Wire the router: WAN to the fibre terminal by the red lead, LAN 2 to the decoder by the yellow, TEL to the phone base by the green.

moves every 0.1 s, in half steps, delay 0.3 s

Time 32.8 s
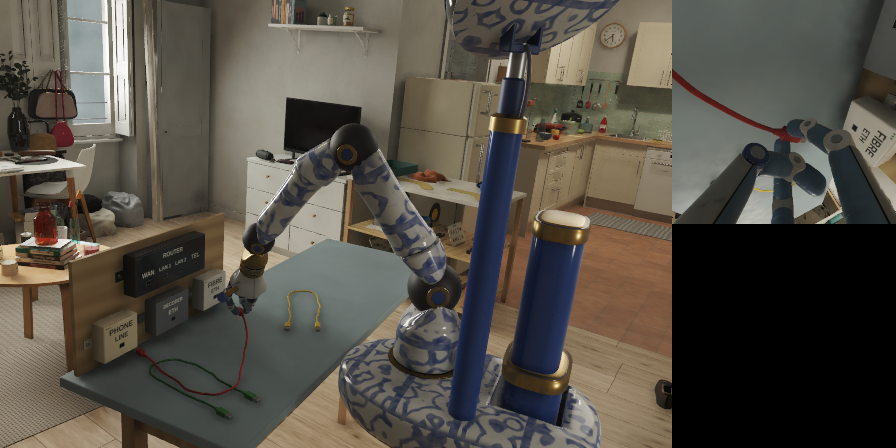C516 R455654581482591538460458582020t500528602i512505648m488505647e514538529

R558470589499484498500
R546468596499486498500
R532470601500484500500
R507476602498478501500
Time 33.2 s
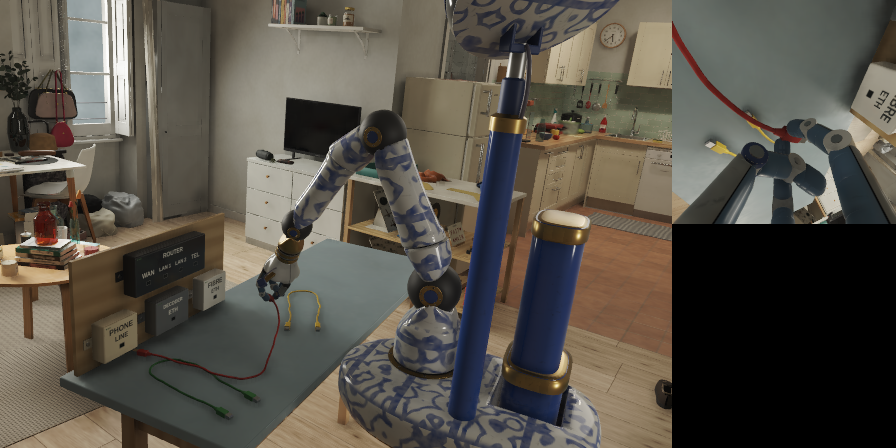C516 R474648596476591535449458575020t500528602i512505648m488505647e529531539

R480484593498470501500
R444502554500464500500
R414518512501460502500
R404528484501464502500
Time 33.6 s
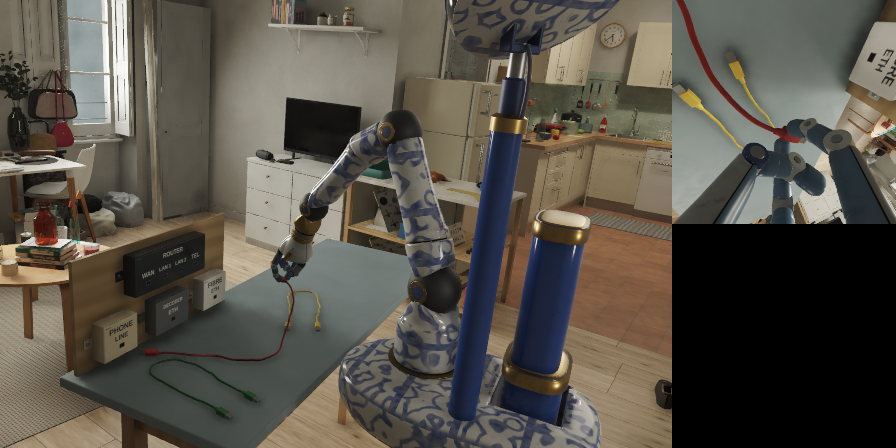C516 R478642617472591531439458567020t500528602i512505648m488505647e539531553

R412530476501468502500
R427526477503476501500
R445518480500482500500
R472510489500490500500
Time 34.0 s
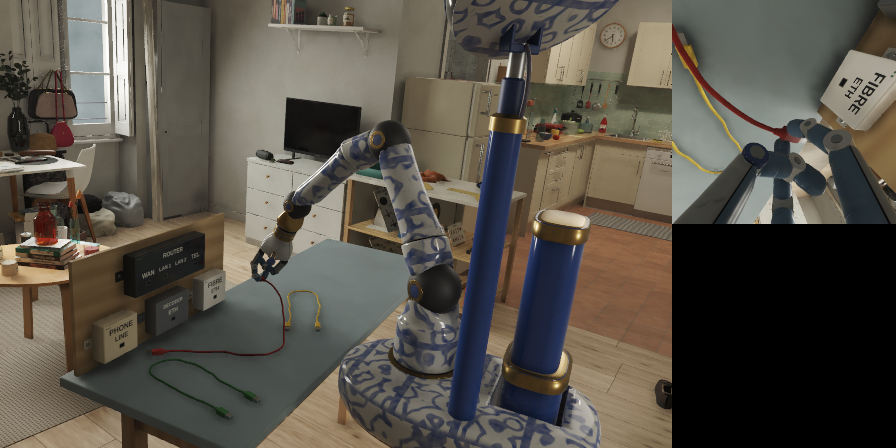C516 R461646619465591522423459549020t500528602i512505648m488505647e535539566

hold
hold
hold
R488518492499498503500
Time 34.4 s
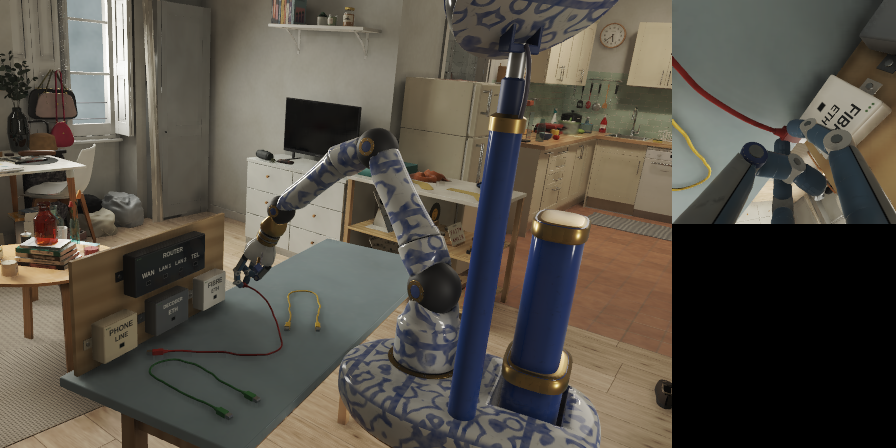C516 R451649616463591519418459540020t500528602i512505648m488505647e529544570

R476536483499496503500
R466546479499494503500
R463544482497494503500
R465530492
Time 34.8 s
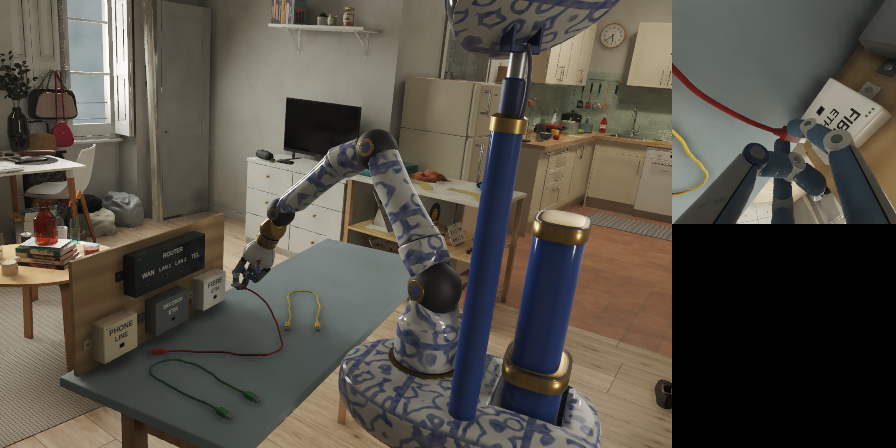C516 R450652615462591518418458540020t500528602i512505648m488505647e529545571

R468516501
R480504503
hold
hold
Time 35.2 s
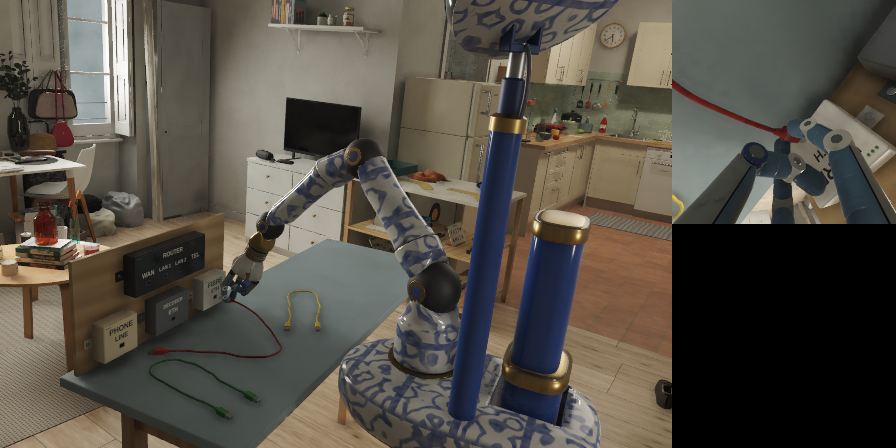C516 R442659612460590515418457538020t500528602i512505648m488505647e523551574

R500498500500498500500
hold
hold
R501500502
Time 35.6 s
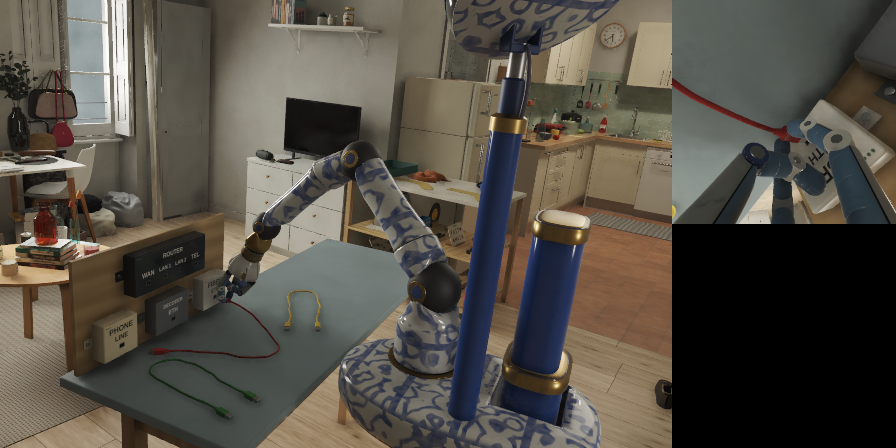C516 R440660613460590515418457538020t500528602i512505648m488505647e521552574

R499498503497500499500
R495498504
R491498505
R491500504
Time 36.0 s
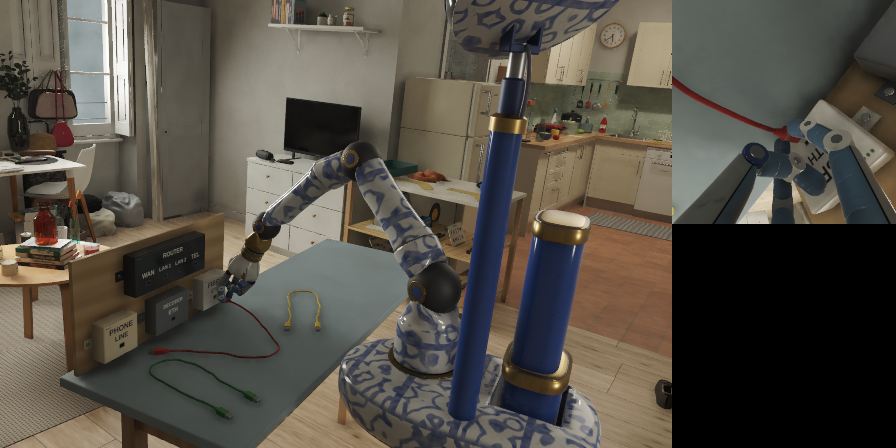C516 R440660613460590515417457537020t500528602i512505648m488505647e521552574

R491500504
hold
hold
R498500501
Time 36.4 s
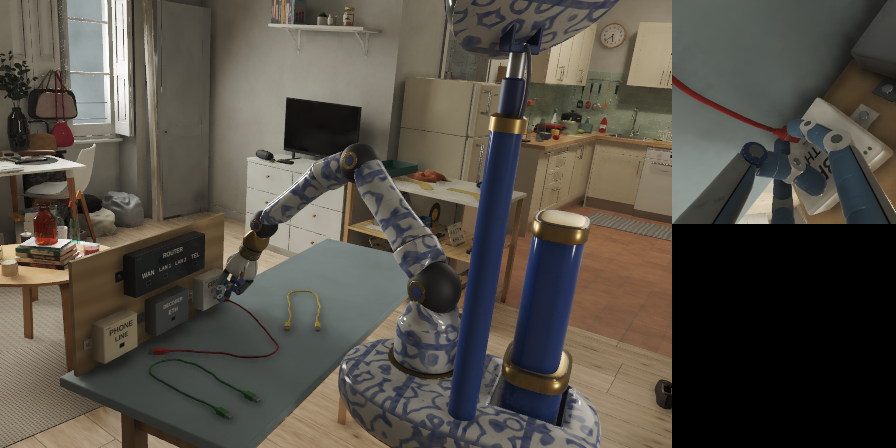C516 R439660614460591514417458538020t500528602i512505648m488504647e520554575

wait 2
R496502501501500504500
R493504505
R491504505501500504500
R491502504
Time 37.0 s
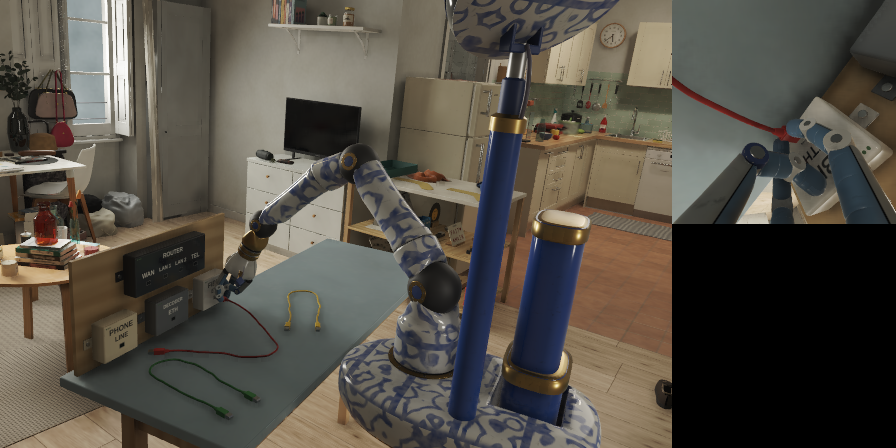C516 R438660614460591514417458538020t500528602i512504647m488503647e520554576

R493500503
hold
hold
hold
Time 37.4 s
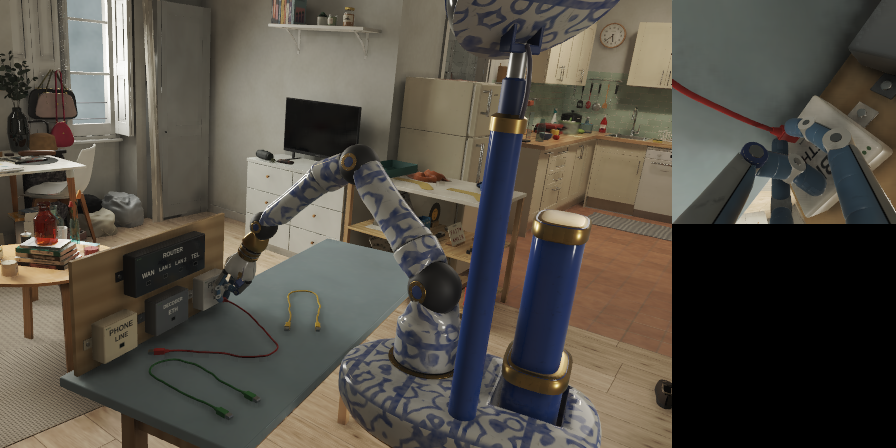C516 R437660615458590515418456537019t500528602i513502647m488501646e520555576

hold
Rt500500498i508505499m492505499
hold
Rt500500499
R500502500i508505500m490506500
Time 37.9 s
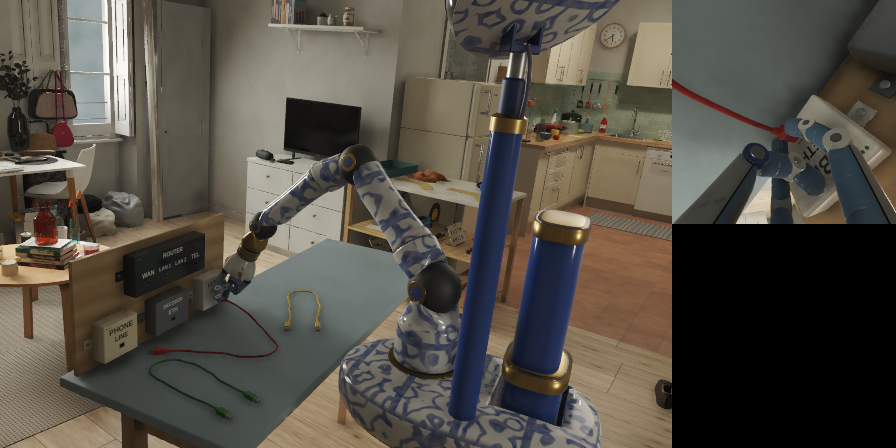C516 R437660615458590515418456537019t500528602i513502647m488502646e520555576

Rt500500501i503504501m496505501
Rt500500502i500503501m499504502
Ri498502501m502502502
hold
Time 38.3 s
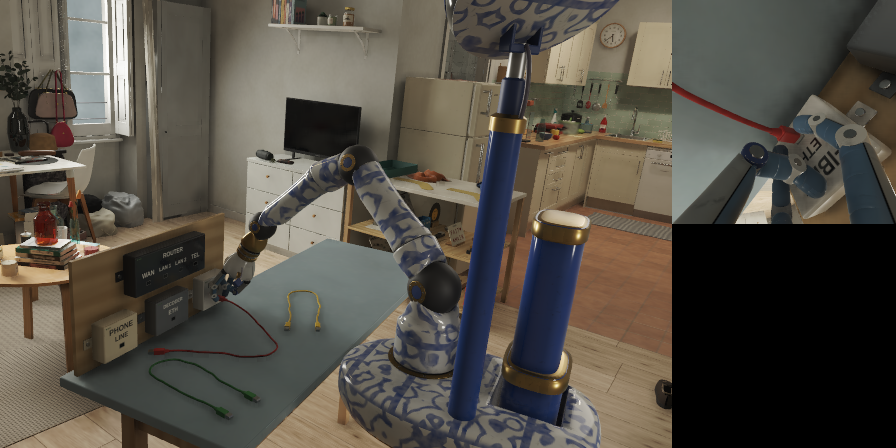C516 R436660615458590515418456537033t500528601i521508645m478508645e519555576

hold
Rm501501500
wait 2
R509502495503504501500
R516504492506506504500
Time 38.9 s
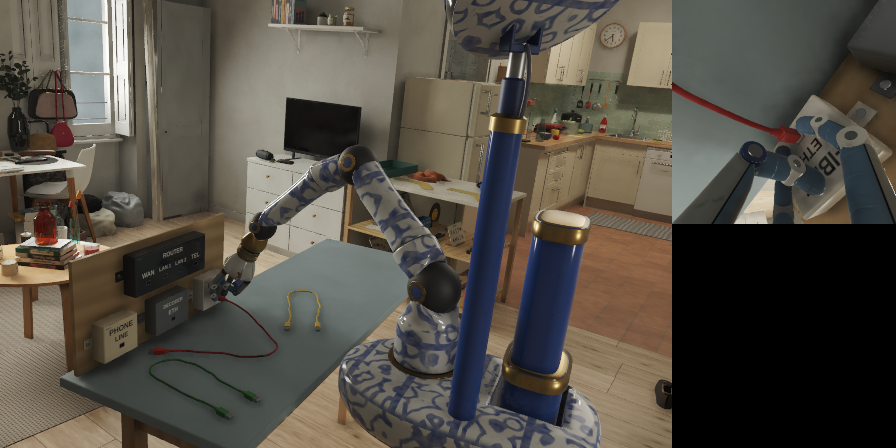C516 R436660615458590515418456537034t500528603i520511647m479511647e519555576

R521506488508506505500
R520506490508506505500
hold
R504500499
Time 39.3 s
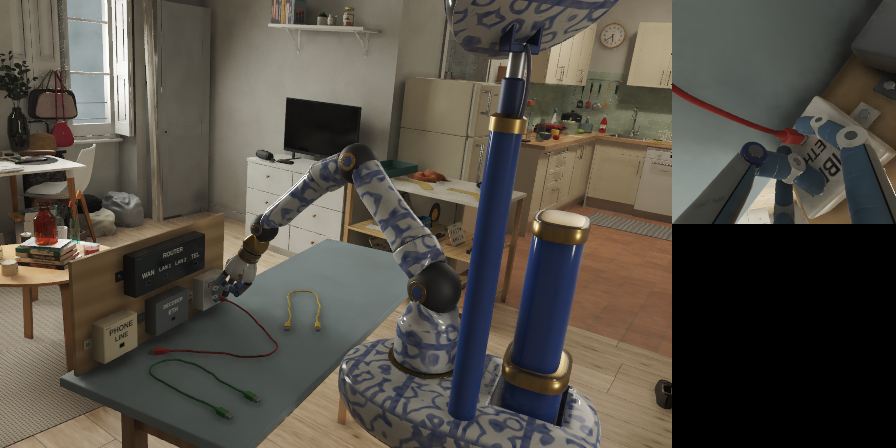C516 R438661614457589517420454538034t500528603i520511647m480512647e519553574

hold
hold
Ri492496500m508495500
Ri492496501m508495501
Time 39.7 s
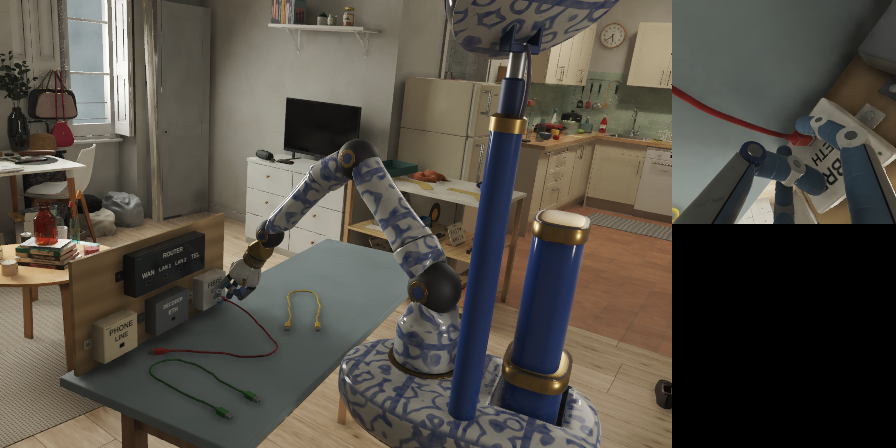C516 R441661613455587522422450538034t500528603i520511647m480512647e519551571

Ri492496501m508495501
Ri491495499m509495499
hold
Ri492496498m506497498
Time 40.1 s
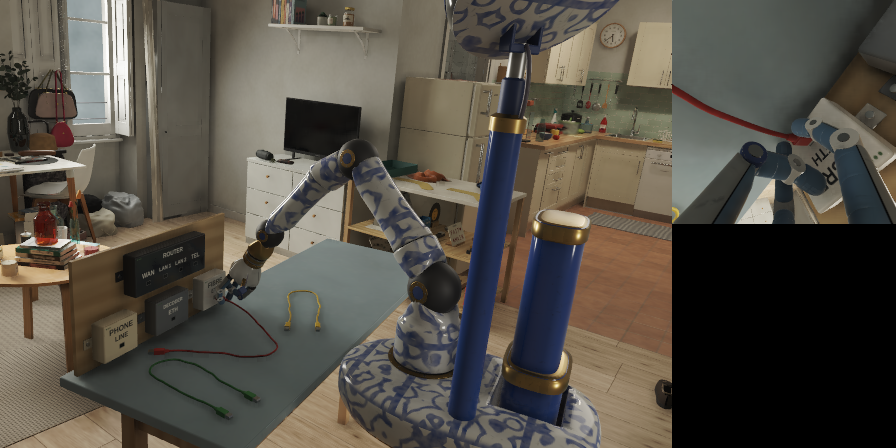C516 R441661613456587522422451538025t500528603i515508647m486508648e519551571

Ri489496497m508497497
Ri487495496m511496496
Ri485495493m514495494
Ri484496491m517495492
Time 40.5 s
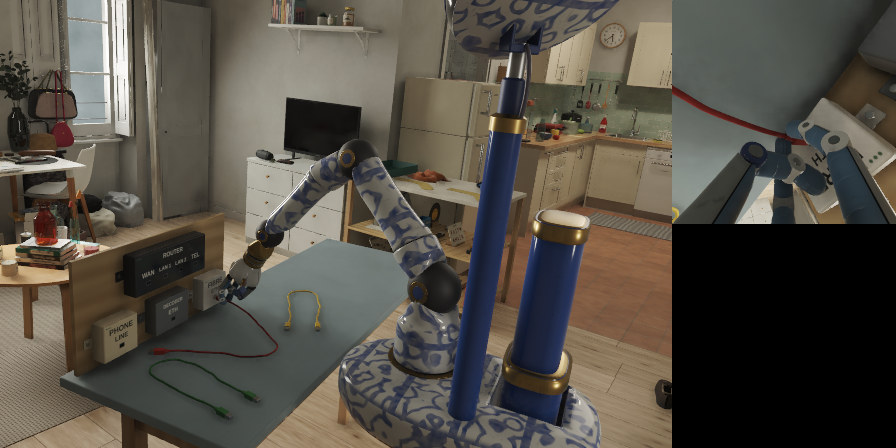C516 R441661613456587522422451538018t500528603i510505648m490505648e519551571

Rt500500498i485499492m520496490
Rt500500497i486501493m520498490
hold
R496498501
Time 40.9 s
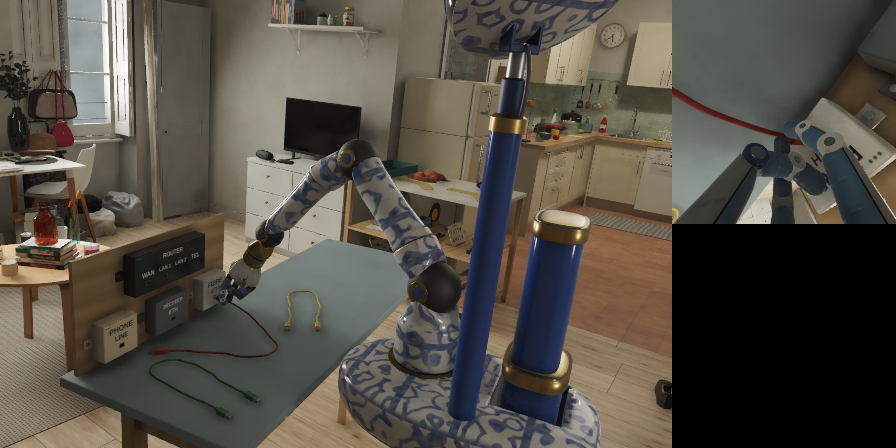C516 R440661613456587522422451538016t500528603i509503648m490503648e519551571

R491496504
R486496508
R482496509
R480498510t500500503i496504499m502503499
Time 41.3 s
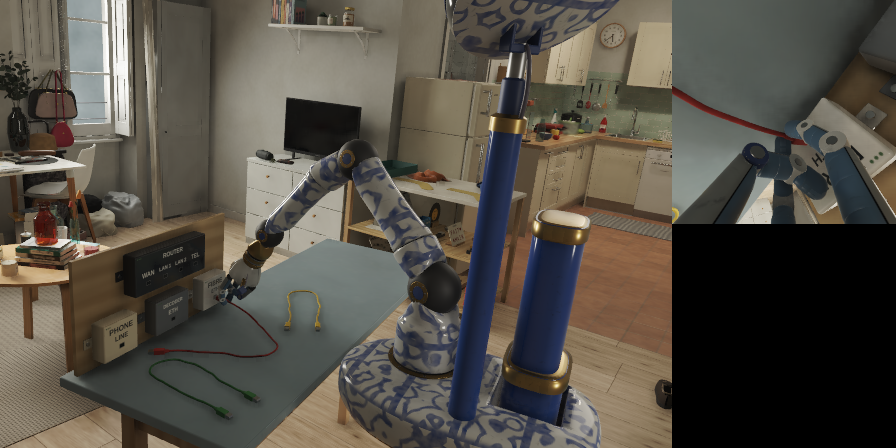C516 R440662613456587522422451538016t500528600i510504648m491504648e519551571

R476498509i492508499m503508499
R472498511i491512499m505514499
R469498514t500500498i493512499m504514500
R476502511i494513500m504514501
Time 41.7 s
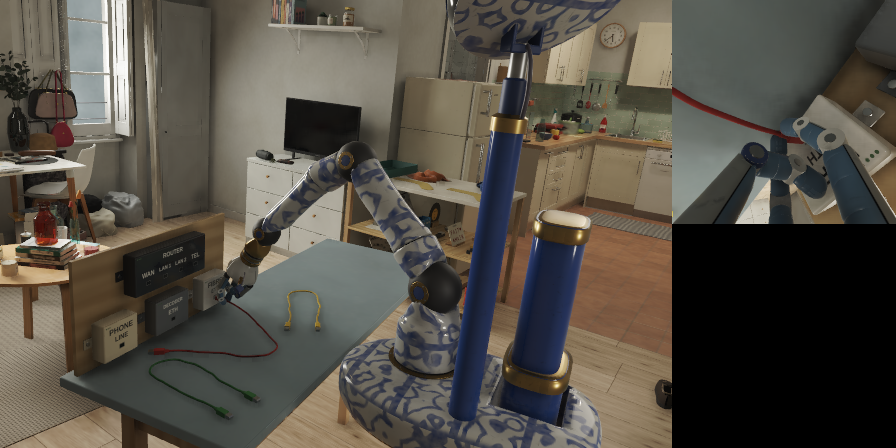C516 R438661614456587521422451539016t500528601i510497646m491498646e518553572

R482500509i497515503m504515504
R497500503
R509500496
R515502494
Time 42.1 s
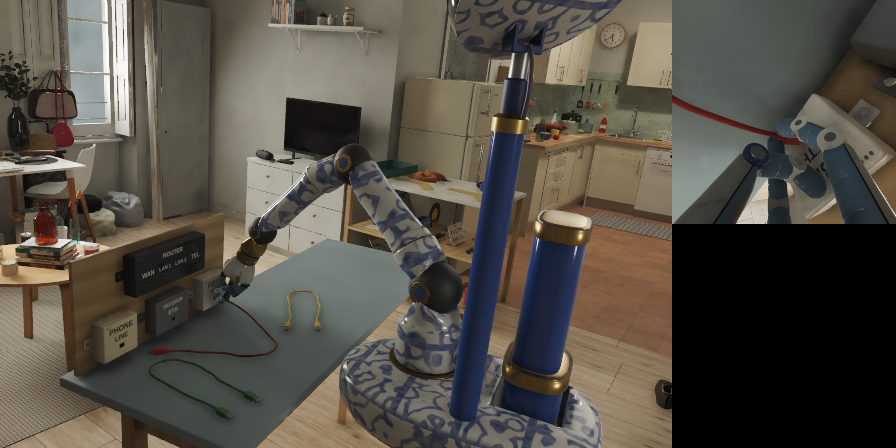C516 R436661615457588521421452539017t500528600i509495644m490496644e516554572

R514502492t500500502i495505500m504504500
R509500496i492502498m506501498
R504500499i489498496m509497495
Ri486495493m511495493
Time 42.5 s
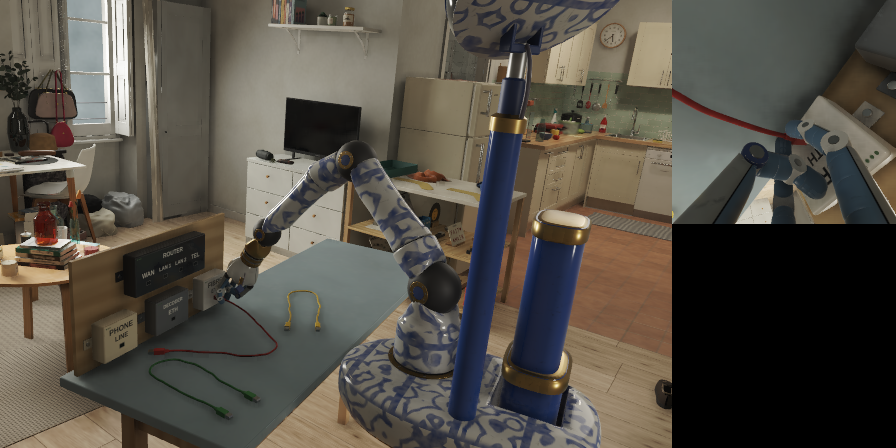C516 R439661614456587522422451538019t500528600i511506648m490506648e518552571

Rt500500499i484493491m512493493
Rt500500498i500502498m497502499
Ri507506499m493506499
Ri507507499
Ri508506500m491507501
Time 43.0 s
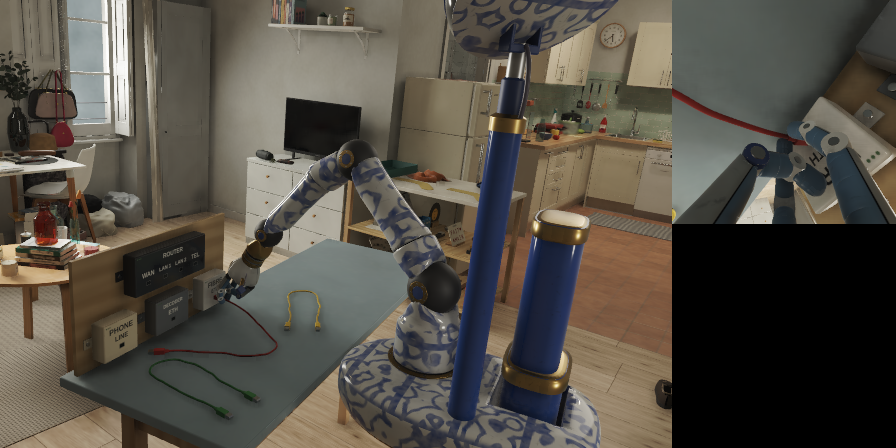C516 R440661613455587522422450538019t500528602i510507649m490507648e519551571

Rt500500501i509504501m492504501
Rt500500502i507502501m495502500
Ri504500500m497500499
hold
